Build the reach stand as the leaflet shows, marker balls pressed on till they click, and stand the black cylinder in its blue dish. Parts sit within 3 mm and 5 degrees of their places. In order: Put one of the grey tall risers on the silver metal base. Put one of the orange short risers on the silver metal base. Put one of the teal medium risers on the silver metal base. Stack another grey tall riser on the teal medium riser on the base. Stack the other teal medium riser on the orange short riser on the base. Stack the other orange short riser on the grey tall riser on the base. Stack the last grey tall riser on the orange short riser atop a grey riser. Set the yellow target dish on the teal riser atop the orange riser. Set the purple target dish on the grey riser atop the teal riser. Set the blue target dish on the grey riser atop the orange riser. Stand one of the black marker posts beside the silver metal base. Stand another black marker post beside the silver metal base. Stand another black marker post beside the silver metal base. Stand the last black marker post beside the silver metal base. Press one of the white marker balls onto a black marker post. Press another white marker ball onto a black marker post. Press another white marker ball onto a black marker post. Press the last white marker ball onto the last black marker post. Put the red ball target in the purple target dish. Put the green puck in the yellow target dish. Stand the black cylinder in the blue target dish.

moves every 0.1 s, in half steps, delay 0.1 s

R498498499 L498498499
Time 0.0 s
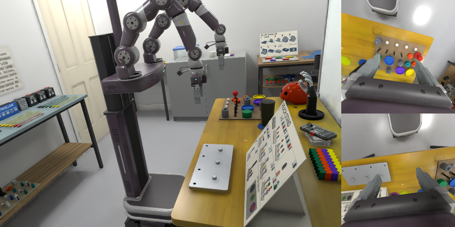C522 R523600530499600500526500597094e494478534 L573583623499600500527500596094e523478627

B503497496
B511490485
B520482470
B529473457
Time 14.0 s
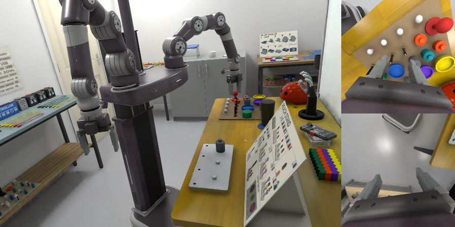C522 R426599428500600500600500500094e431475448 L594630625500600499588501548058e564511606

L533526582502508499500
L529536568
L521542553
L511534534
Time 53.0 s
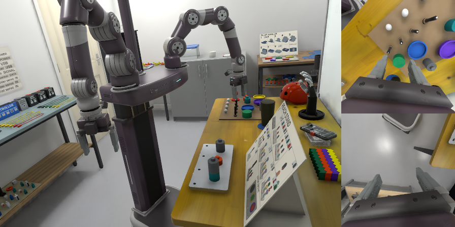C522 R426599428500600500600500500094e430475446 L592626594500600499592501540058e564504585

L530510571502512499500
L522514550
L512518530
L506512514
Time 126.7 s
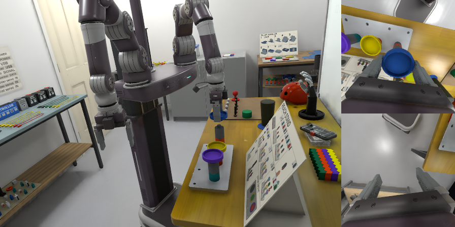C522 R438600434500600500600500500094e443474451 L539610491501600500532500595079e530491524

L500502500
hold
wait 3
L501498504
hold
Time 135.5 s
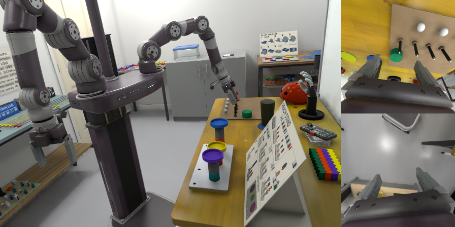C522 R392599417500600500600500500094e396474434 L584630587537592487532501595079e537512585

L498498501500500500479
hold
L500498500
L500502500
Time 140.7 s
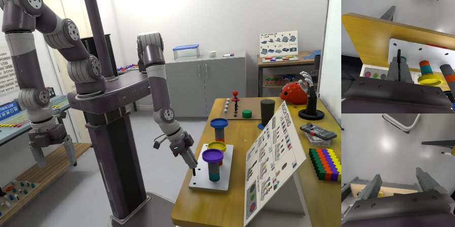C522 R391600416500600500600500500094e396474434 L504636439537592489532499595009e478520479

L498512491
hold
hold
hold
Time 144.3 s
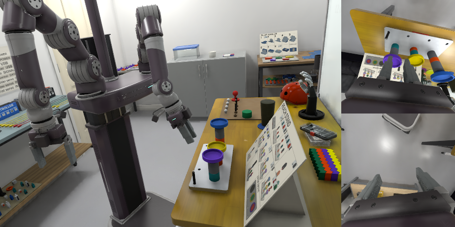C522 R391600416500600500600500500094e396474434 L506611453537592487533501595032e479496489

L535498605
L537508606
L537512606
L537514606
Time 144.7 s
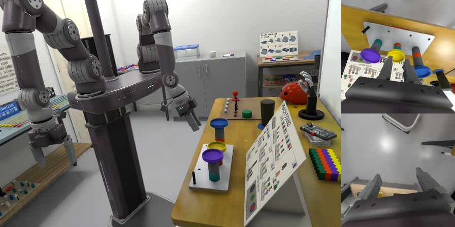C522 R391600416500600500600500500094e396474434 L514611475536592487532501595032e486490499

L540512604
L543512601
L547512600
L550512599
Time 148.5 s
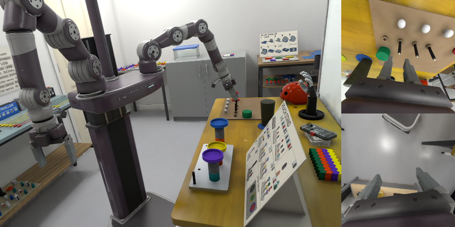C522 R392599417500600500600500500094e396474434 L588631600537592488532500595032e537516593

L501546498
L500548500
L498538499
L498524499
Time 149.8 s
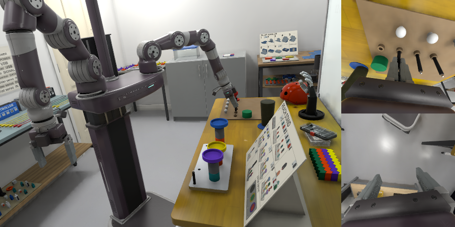C522 R392599417500600500600500500094e396474434 L588644600537592487532500595009e539529593

L499464498
L486458477
L463468444
L449480422
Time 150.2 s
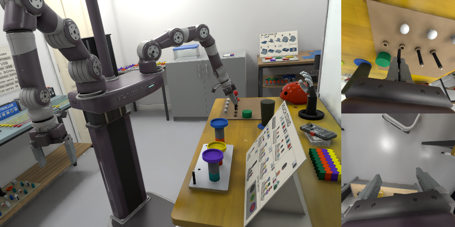C522 R392599417500600500600500500094e396474434 L587638597537592488531500595009e538522592

L441490411
L438496408
L438498410
L438500408
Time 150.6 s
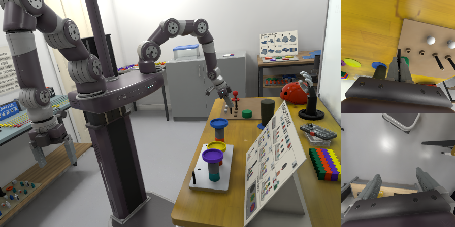C522 R392599417500600500600500500094e396474434 L574635578537592488531500595009e536515581

L438500408
L440498409
L440498409
L440498409
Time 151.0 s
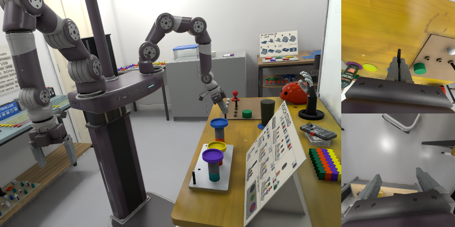C522 R392599417500600500600500500094e396474434 L561635557537592488531499595009e532513566

L440498409
L440498409
L441498407
L441498407
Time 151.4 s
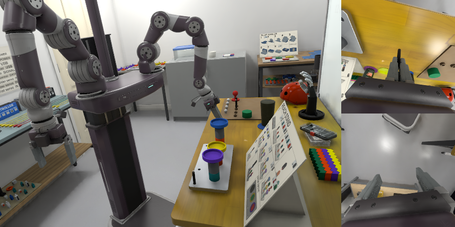C522 R392599417500600500600500500094e396474434 L548635537537592489531499595009e528512547

L442498409
L442496409
L441496407
L441498407
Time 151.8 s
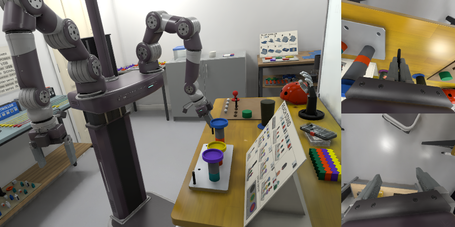C522 R392599416500600500600500500094e396474434 L535634517538592489531498595009e518511524

L445498406
L450498403
L452498402497502503500
L457496401
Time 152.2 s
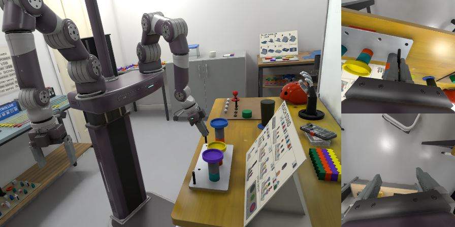C522 R391600416500600500600500500094e396474434 L523634497538592489531498595009e503511506

L462496398
L466498397498500501500
L469496396
L472500405
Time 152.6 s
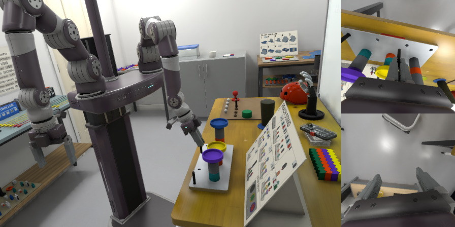C522 R391600416500600500600500500094e396474434 L516633474537592489531499595009e491511493

L476510423
L484516446
L493518471
L497514489
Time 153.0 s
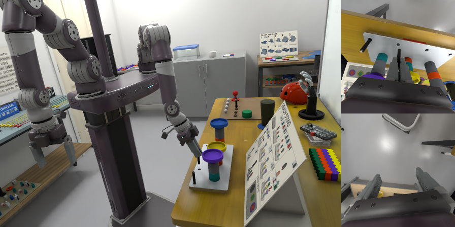C522 R391600416500600500600500500094e396474434 L511636459537592488532499595009e485515485

hold
hold
hold
hold
L501498504
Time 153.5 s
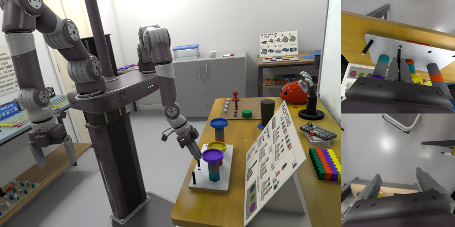C522 R391600416500600500600500500094e396474434 L511638458537592488532500595009e485517484

hold
L501498504
hold
hold
hold
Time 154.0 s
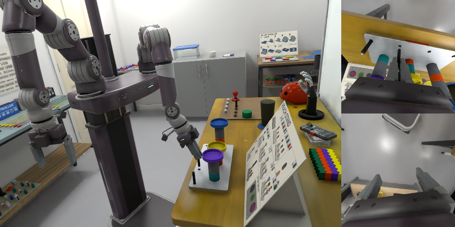C522 R391600416500600500600500500094e396474434 L511638459537592488532500595009e485517484

L499512504
L498524506
L499524504
L499520502
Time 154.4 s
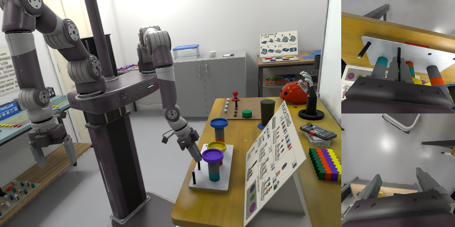C522 R391600416500600500600500500094e396474434 L511641459537592488532500595009e485520484

L499516502
L501516504
hold
L499504504
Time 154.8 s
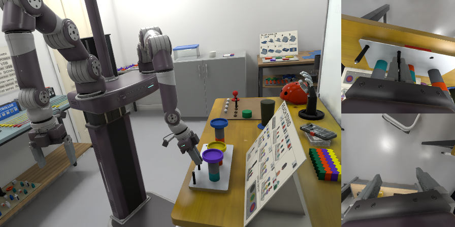C522 R391599416500600500600500500094e396474434 L511644459537592488532500595009e485524483

hold
hold
L501504502499500502523
hold
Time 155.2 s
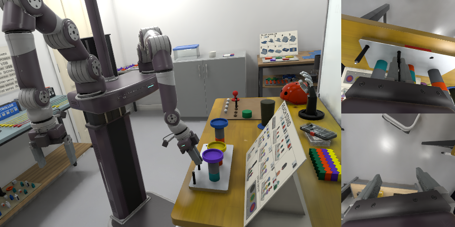C522 R391600416500600500600500500094e396474434 L511644459537592488532500595009e485524483

L501502502500500500500
hold
hold
hold
L497476503
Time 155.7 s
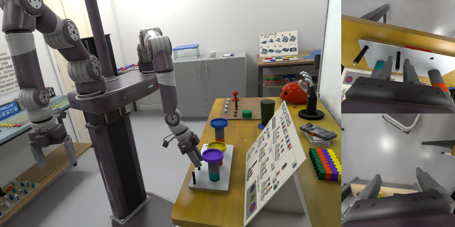C522 R391600416500600500600500500094e396474434 L511645459537592488532500595032e485524483

L495450505
L494426513
L495410526
L501414548
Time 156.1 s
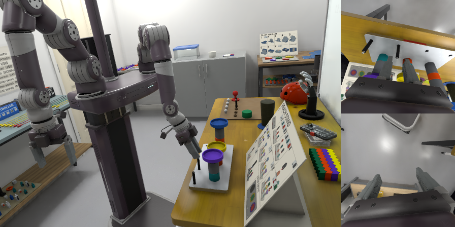C522 R392600416500600500600500500094e396474434 L510633460537592487532500595032e484515485

L511428572
L521454591
L526478601
L531490604
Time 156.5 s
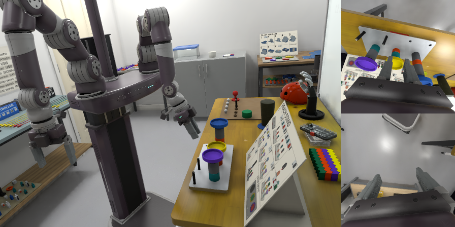C522 R391600416500600500600500500094e396474434 L513620476537592487532501595032e487499495

L535496605
Re501500498 L540500604e542498566
L545500602
L550500599
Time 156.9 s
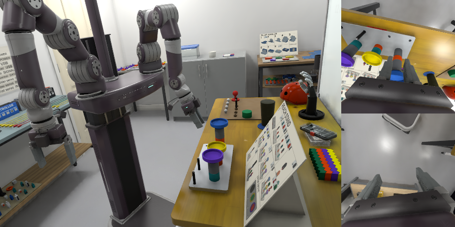C522 R391599416500600500600500500094e396474434 L521619498536592487532501595032e495496509

L552500597
L556498596
L559498595
L559500593
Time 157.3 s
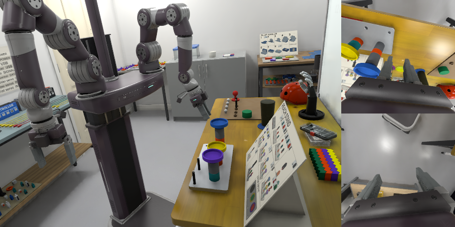C522 R391600416500600500600500500094e396474434 L532619519536592487532501595032e508496526

L559500593
L559498593
L559498593
L559498593
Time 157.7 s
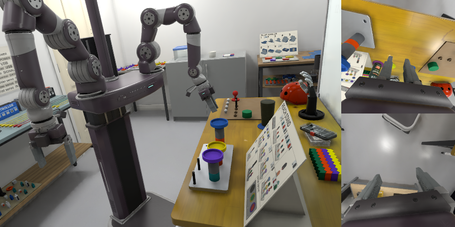C522 R392599417500600500600500500094e396474434 L545619539536592486532502595032e518496546

L561498594
L561498594
L560498591
L560498591
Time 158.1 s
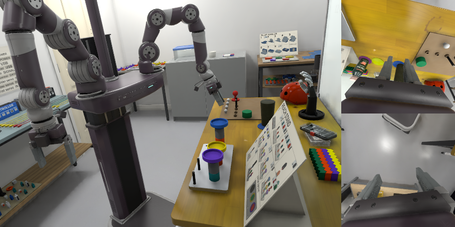C522 R392599417500600500600500500094e396474434 L558619558536592486532502595032e524497563

L559498593504500499500
L562498592
L562498592
L560504591501498498500
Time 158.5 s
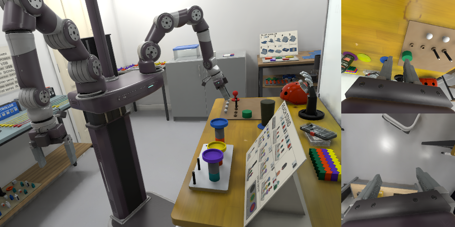C522 R392599417500600500600500500094e396474434 L572619578536592487533501594032e530499577

L559510589
L549526578
L541538563
L530536543
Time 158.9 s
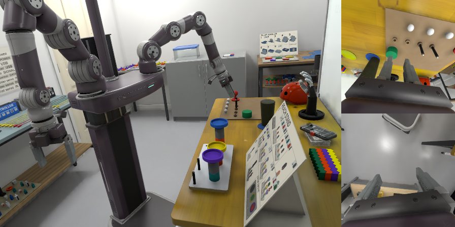C522 R392599417500600500600500500094e396474434 L583624595536592487532501595032e535506589

L516526525
L507510512
hold
hold
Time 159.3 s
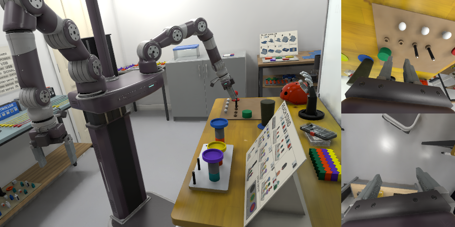C522 R392599417500600500600500500094e396474434 L586629600537592487532501595032e536514593

L500498500
hold
hold
L499500498
hold
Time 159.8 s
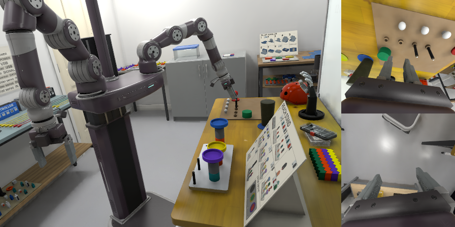C522 R392599417500600500600500500094e396474434 L586629600537592487532500595032e536514593

hold
hold
B499504500
B496516500
B494529500
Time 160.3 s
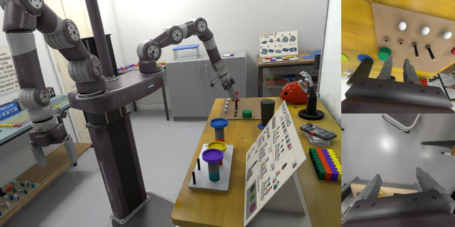C522 R392600417500600500600500500094e396474434 L586629600537592488532500595032e537514593

B493534500
B494528500
B496514500
hold
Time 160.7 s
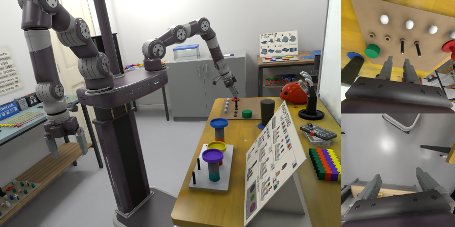C522 R398599430499600500600501500094e402474446 L593630613537592487532501595032e542514605

hold
hold
hold
hold
